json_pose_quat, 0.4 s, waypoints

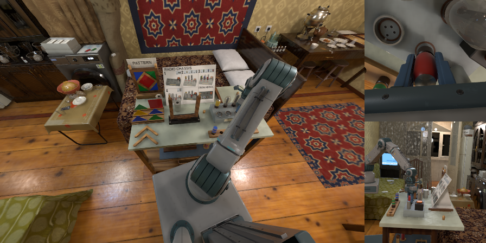R 429 -466 98, 0 0 -100, 43 -90 0, 30. Base. Camera -8 127 767, 56 -19 -81, -33 -95 0
{"arm": {"position": [0.429, -0.466, 0.098], "rotation": [0.002, 0.976, 0.220, 0.001], "gripper": 0.030}, "base": [0.000, 0.000, 0.000]}

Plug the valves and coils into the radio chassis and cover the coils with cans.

{"arm": {"position": [0.428, -0.467, 0.079], "rotation": [0.003, 0.976, 0.219, 0.000], "gripper": 0.000}}
